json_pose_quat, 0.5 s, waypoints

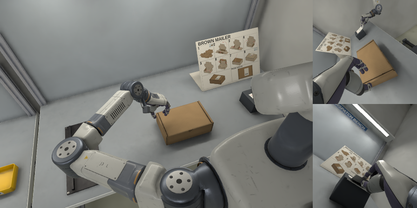R 423 -434 98, 86 0 -51, 51 0 86, 0, tips 16 43 123, 17 53 125, 6 43 71, -10 40 63, -21 39 57. L 510 129 146, 1 -1 -100, -8 100 -1, 37, tips 15 -21 125, 24 -73 125, 6 -72 125, -9 -41 66, -21 -39 60. Base. Camera -62 303 868, 65 -18 -74, -33 -94 -5
{"right": {"position": [0.423, -0.434, 0.098], "rotation": [0.351, 0.613, 0.614, 0.353], "gripper": 0.000, "thumb": [0.016, 0.043, 0.123], "index": [0.017, 0.053, 0.125], "middle": [0.006, 0.043, 0.071], "ring": [-0.010, 0.040, 0.063], "little": [-0.021, 0.039, 0.057]}, "left": {"position": [0.510, 0.129, 0.146], "rotation": [0.005, -0.040, 0.999, -0.004], "gripper": 0.037, "thumb": [0.015, -0.021, 0.125], "index": [0.024, -0.073, 0.125], "middle": [0.006, -0.072, 0.125], "ring": [-0.009, -0.041, 0.066], "little": [-0.021, -0.039, 0.060]}, "base": [0.000, 0.000, 0.000]}

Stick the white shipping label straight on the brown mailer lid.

{"right": {"position": [0.401, -0.411, 0.182], "rotation": [0.348, 0.614, 0.614, 0.353], "thumb": [0.016, 0.052, 0.119], "index": [0.019, 0.040, 0.120], "middle": [0.006, 0.043, 0.066], "ring": [-0.010, 0.040, 0.059], "little": [-0.021, 0.040, 0.053]}, "left": {"position": [0.515, 0.136, 0.148], "rotation": [0.001, 0.009, 1.000, 0.000], "gripper": 0.036, "middle": [0.007, -0.072, 0.126], "ring": [-0.010, -0.041, 0.066]}}
